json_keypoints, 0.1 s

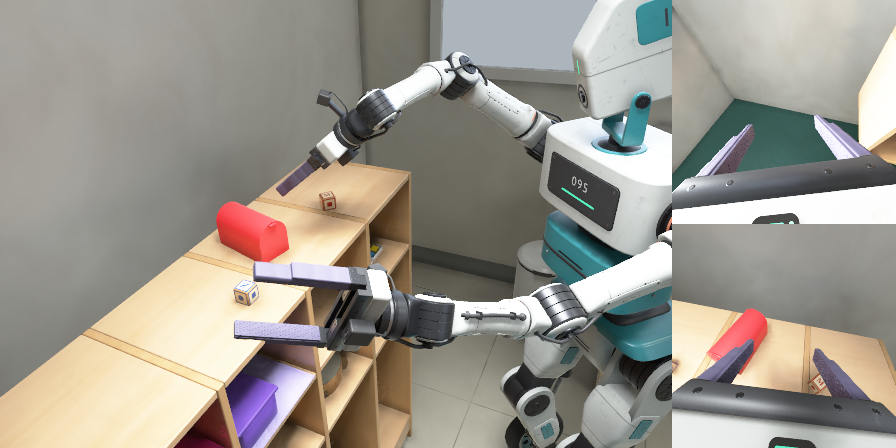R 687 -247 129, 56 -50 -66, -67 -75 0, 110. L 851 256 212, 94 -7 35, 31 -30 -90, 112. Camera 869 799 639, -21 -83 -52, -96 29 -8
{"right": {"points": [619.1, -186.4, 207.3, 730.0, -198.3, 128.6, 643.3, -295.3, 128.6]}, "left": {"points": [739.1, 264.1, 170.3, 872.0, 236.3, 152.6, 830.6, 276.0, 271.5]}}

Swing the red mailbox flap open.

{"right": {"points": [619.3, -186.4, 207.3, 730.1, -198.3, 128.5, 643.4, -295.2, 128.5]}, "left": {"points": [731.4, 231.2, 153.8, 865.7, 207.5, 140.9, 816.7, 232.4, 260.9]}}
